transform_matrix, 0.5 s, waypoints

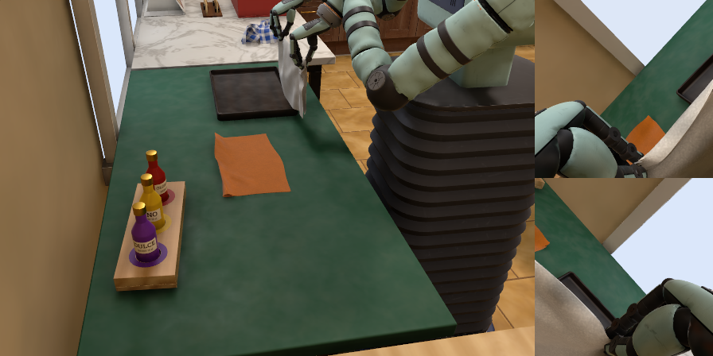R 369 -337 194, 8 1 -100, 99 6 8, 0, tips 12 32 105, 20 39 105, 2 39 106. L 353 -123 192, 8 1 -100, -99 -7 -8, 0, tips 13 -25 105, 19 -35 103, 3 -37 105. Base. Camera 572 988 604, -10 -83 -55, -99 12 0
right matrix: -0.065 0.994 0.084 0.369 0.998 0.064 0.007 -0.337 0.001 0.084 -0.996 0.194; gripper: 0.000; thumb: 0.012 0.032 0.105; index: 0.020 0.039 0.105; middle: 0.002 0.039 0.106
left matrix: 0.066 -0.994 0.082 0.353 -0.998 -0.065 0.011 -0.123 -0.005 -0.083 -0.997 0.192; gripper: 0.000; thumb: 0.013 -0.025 0.105; index: 0.019 -0.035 0.103; middle: 0.003 -0.037 0.105
base: 0.000 0.000 0.000

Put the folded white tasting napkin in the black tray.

right matrix: -0.065 0.994 0.084 0.369 0.998 0.065 0.003 -0.336 -0.002 0.084 -0.996 0.195; thumb: 0.015 0.051 0.098; index: 0.016 0.028 0.099; middle: 0.004 0.032 0.102
left matrix: 0.066 -0.994 0.082 0.353 -0.998 -0.066 0.008 -0.121 -0.002 -0.082 -0.997 0.193; thumb: 0.014 -0.044 0.099; index: 0.016 -0.029 0.099; middle: 0.004 -0.032 0.102
base: 0.003 -0.121 -0.019
